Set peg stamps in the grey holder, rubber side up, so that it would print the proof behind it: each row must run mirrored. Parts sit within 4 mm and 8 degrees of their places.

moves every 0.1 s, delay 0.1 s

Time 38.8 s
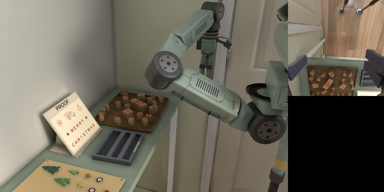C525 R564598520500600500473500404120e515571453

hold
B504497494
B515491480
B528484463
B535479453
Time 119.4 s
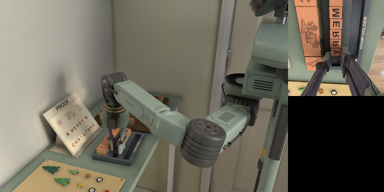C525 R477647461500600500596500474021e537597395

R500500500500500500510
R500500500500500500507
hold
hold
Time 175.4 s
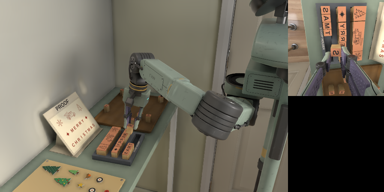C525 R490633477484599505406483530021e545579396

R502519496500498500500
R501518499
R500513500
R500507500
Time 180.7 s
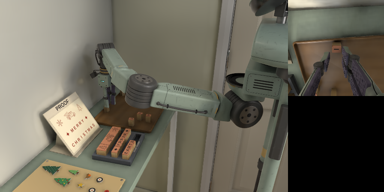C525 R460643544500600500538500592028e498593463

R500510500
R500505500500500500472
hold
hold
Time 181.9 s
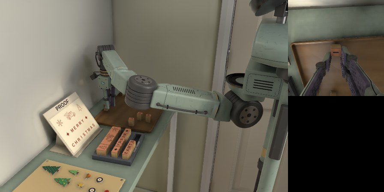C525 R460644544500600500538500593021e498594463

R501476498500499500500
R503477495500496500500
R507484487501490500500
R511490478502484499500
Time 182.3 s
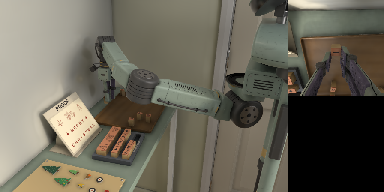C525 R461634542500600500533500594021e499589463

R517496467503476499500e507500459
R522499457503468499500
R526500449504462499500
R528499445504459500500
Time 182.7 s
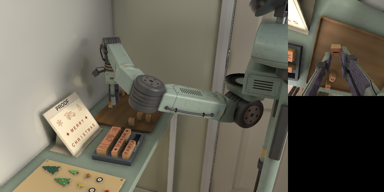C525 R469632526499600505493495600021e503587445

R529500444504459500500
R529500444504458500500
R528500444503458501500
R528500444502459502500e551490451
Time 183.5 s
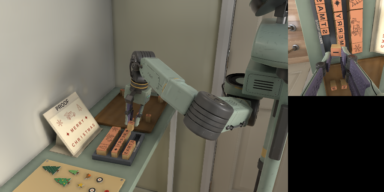C525 R491633482484599506408483535021e539580399

R504517489500492500500
R501519497
R500517500
R500512500
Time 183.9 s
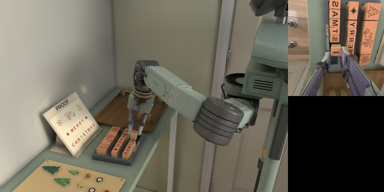C525 R493640478483598505405483526021e545582395

R500507500
hold
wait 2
R500502499
R501504499500499500500
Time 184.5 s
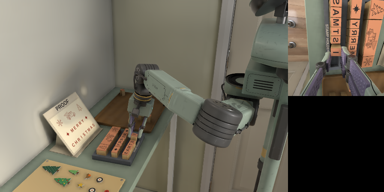C525 R493642478483598505405483526021e544583395

R502503499
R503502499500500499500
R501504500499500496500
R498506500498500493500
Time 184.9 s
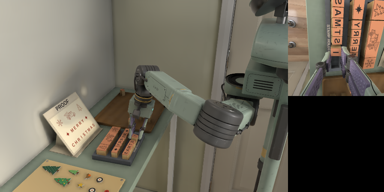C525 R494644478484599505405483525021e545583394

R497507498497500491500
R497506497497500490500
R498504498498500493500
R499502499499500496500
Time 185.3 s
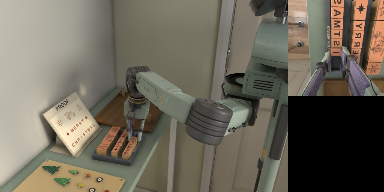C525 R492646477496600501403496526021e539583398

R499501499
hold
hold
R500500500500500500510
R500500500500500500507
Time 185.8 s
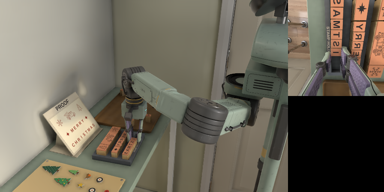C525 R492647477500600500403500526021e537584399

hold
hold
hold
hold
hold
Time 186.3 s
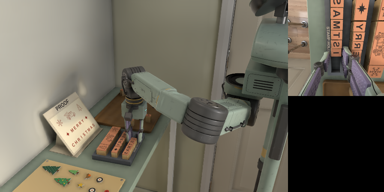C525 R492647477500600500403500526027e537584399

R500495500
R500490500
R500485501500501500500
R501481504500503500500
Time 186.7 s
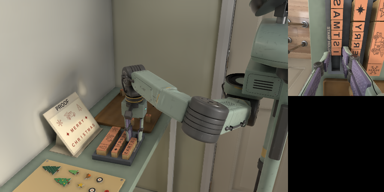C525 R492645477500600500403500526028e538582399

R504480511500508499500
R506483519500514500500
R510490530500522500500
R514496540500529500500e471504523
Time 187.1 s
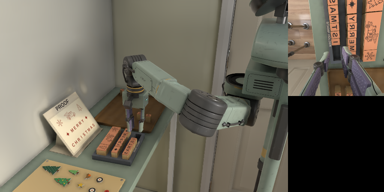C525 R493637481500600500406500534028e536579402

R517499549500535500500e464507530
R519500555500541500500
R520500558500543500500
R520500558500542500500
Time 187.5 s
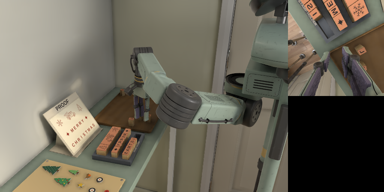C525 R501635503500600500439500579028e521581415

R520500557500542500500
R520500557501542500500
R520501558501543500500e475510558
R520500558501543500500e479512562
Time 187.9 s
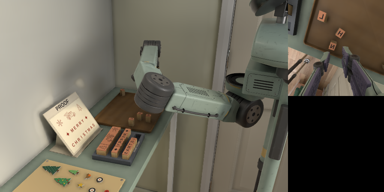C525 R510635528500600499499501600028e507582438

R520500558501542500500
R519500555501541500500
R517501550501537500500
R514502541501530500500
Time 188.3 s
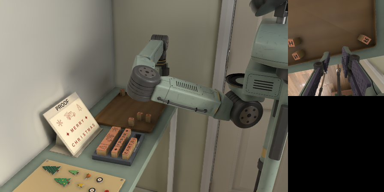C525 R519635553500600499560500580028e500586466

R511506531501523500500
R507511521501516500500
R502512510501508500500
R500510504
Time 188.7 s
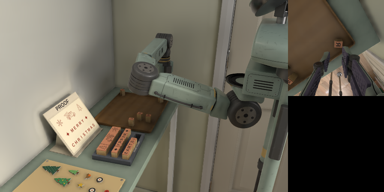C525 R524638568500600500585500553028e500589482

R500506501500501500500
R500502500500500500500
hold
hold
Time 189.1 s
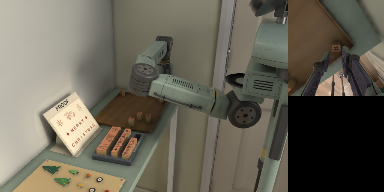C525 R524641569500600500586500550028e500591483

R501504500
R501510500
R500514500
R499514500
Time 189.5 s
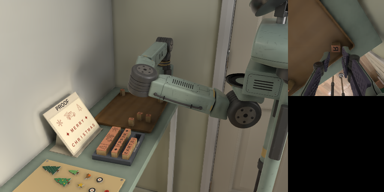C525 R524643569500600500586500551028e499591482

R500510500
R500504500500500500472
hold
hold
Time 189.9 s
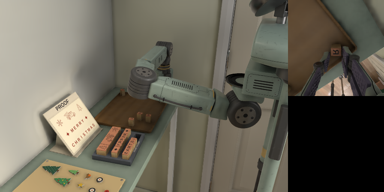C525 R524647569500600500586500551027e499593482

hold
hold
hold
R500499500
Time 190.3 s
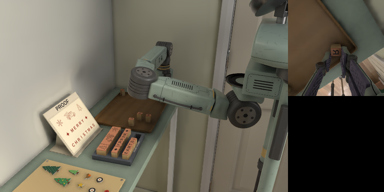C525 R524647569500600500586500551021e499593482

R500495500
R500489500
R500482500
R500476500
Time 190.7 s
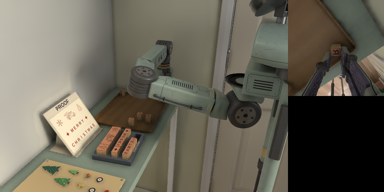C525 R524645569500600500586500551021e499592482

R500475498500498500500
R499478494500495500500
R494484485500488499500e499495484
R491491474501480498500
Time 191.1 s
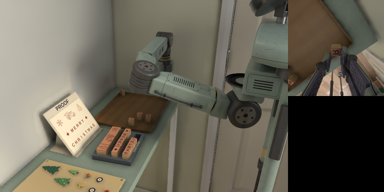C525 R524635568500600500584500554021e500587481

R487497462502471498500
R484499453502463498500
R481500446502457498500
R480500440502454498500
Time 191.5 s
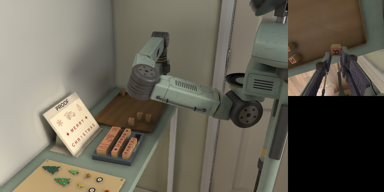C525 R518632552502600504554496584021e500586462

R479500438503452499500e523497427
R479500439503452500500e529498430
R479500440502453500500e535496436
R478500439502452501500e542493439
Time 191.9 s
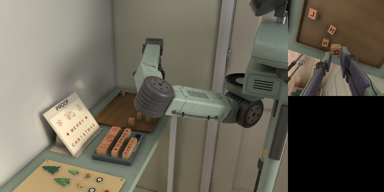C525 R509632525498600509486490599021e510584430

R479500439502452501500e545494447
R479499441502453502500e546494454
R481500446501458503500
R484501455501465502500
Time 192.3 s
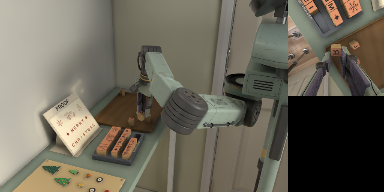C525 R500632499489599510425486564021e529582406

R489505467500474502500
R492510478500483501500
R496516489500491501500
R499519497
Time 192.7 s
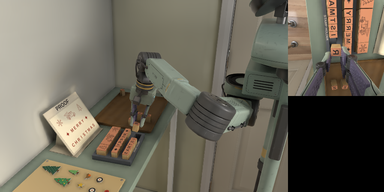C525 R495634484484599505406483531021e541580398

R500517500
R500513500
R500507500500500500500
hold
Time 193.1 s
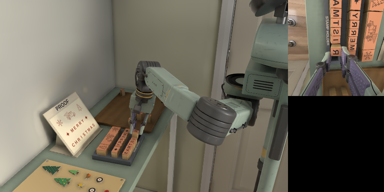C525 R495642483483598505405482526021e541583397

hold
hold
R500502501
R500504501
R501504500
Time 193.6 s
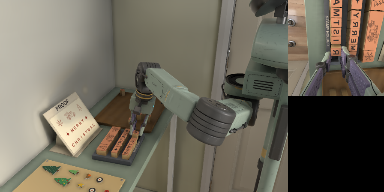C525 R494643483483598505405482526021e541583397

R503503499500500499500
R501504499499500496500
R498505500498500493500
R496507499497500490500
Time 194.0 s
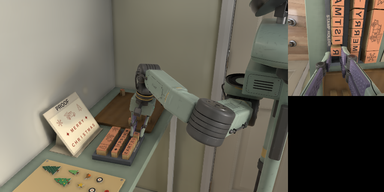C525 R495644483484599505405483526021e540584397

R496506498497500491500
R497504498498500493500
R498502499499500496500
hold
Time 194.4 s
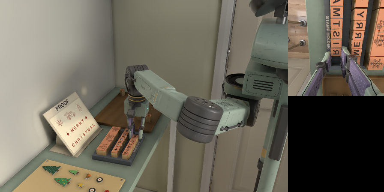C525 R493647482499600500404498526021e535584401

hold
hold
R500500500500500500510
R500500500500500500507
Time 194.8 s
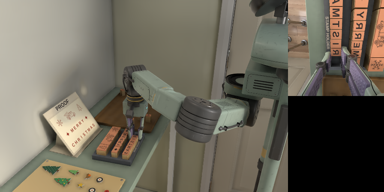C525 R493647482500600500404500526021e534584401

hold
hold
R500497500
R500492500
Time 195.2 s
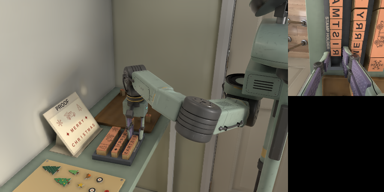C525 R493647482500600500403500526028e534584401

R500486501
R500481502
R501480509500501500500e495493507
R502482518500503500500e488493513
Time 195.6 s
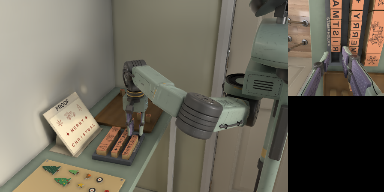C525 R493641482500600500403500526028e535581402

R503487530500504500500e481491521
R504494542500506500500e473491531
R505499552500508500500e468493538
R506500559500508500500e466493546
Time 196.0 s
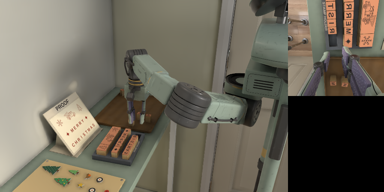C525 R494635495500600500405500532028e527578411

R506500558500508500500e465504546
R506500552500507500500e467514544
R505504542501506500500e476512536
R503509532501505500500e485506527
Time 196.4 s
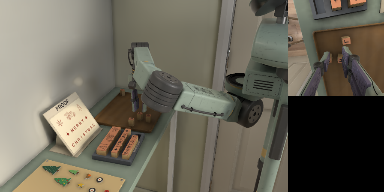C525 R497635517500600499409500542028e512579431

R502512519e491505516
R501512509
R500508502
R500504500
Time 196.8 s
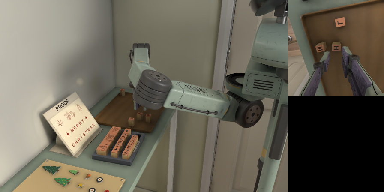C525 R498639529500600500412501547028e507581440

R500501500500501500500
hold
hold
R500505500
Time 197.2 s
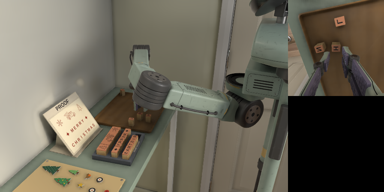C525 R498641529500600500412500548028e506582440

R500510500
R500513500
R500514500
R500510500
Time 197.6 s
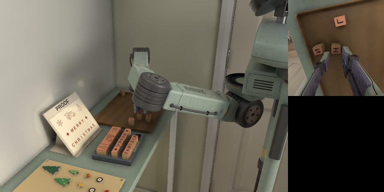C525 R498645529500600500412500548028e506583440

R500505500500501500472
hold
hold
hold
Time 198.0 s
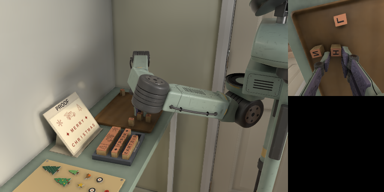C525 R498647529500600500413501549023e506584440

hold
hold
R500499500
R500495500
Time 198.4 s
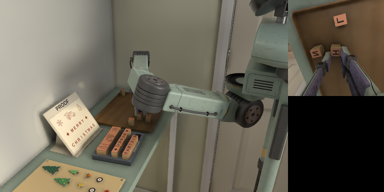C525 R498647529500600500413500549021e506584440

R500490500
R500483500
R500478500
R500477498500499500500
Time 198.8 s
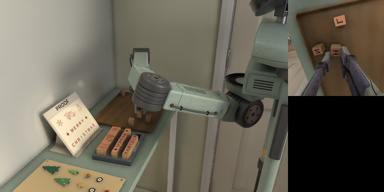C525 R498643529500600500413500549021e506582440

R499478494500499501500
R499483486501498502500
R499489477501496502500e512498474
R498494465502494503500e517503464
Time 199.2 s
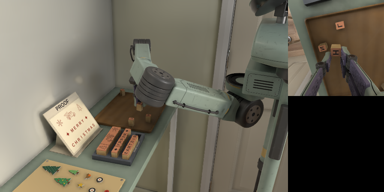C525 R498634526499600501412498547021e509578436

R497499455502493504500e525504453
R497501447502491506500e532506449
R497500445502491506500
R498500451501492505500
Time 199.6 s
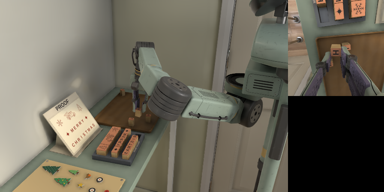C525 R497632511493600503408492539021e520580417

R498501460501493504500
R498506471500495503500
R498512482500497502500
R499517491
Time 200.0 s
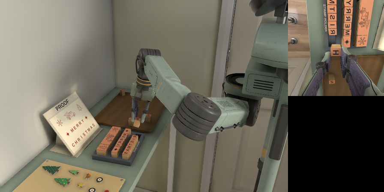C525 R496633490484599505405483527021e534583401

R500519497
R500516500
R500512500
R500506500
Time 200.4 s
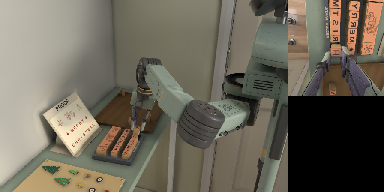C525 R496641487483599505405483526021e535586399

hold
hold
R501503500
R501505499
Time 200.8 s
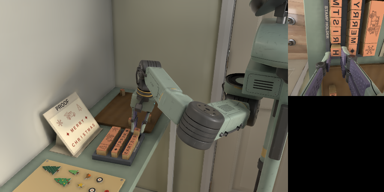C525 R496642487483598505405483526021e535587399

R502504499
R503503499
R501504499499500496500
R498505499498500492500
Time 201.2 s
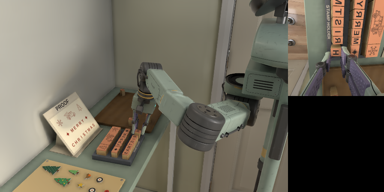C525 R496644487483599505405483526021e536588398

R497507499497500490500
R497507498497500490500
R497504498498500493500
R499502499499500496500
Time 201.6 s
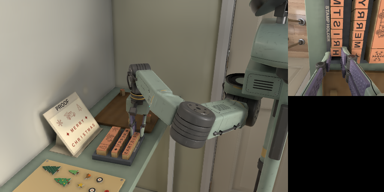C525 R495647486498600501404498526021e531588402

R499500500
hold
R500500500
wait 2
R500500500500500500510
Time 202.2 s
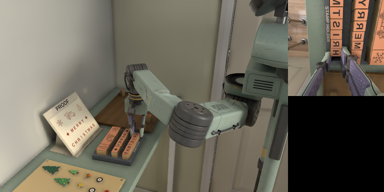C525 R494647486500600500404500526021e530589403

R500500500500500500507
hold
hold
hold
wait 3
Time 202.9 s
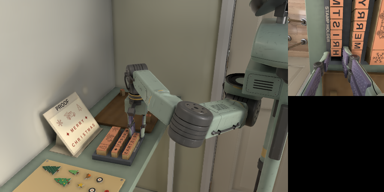C525 R494647486500600500404500526028e530589403

R500498500
R500494500
R500489500
R500483501e500495502
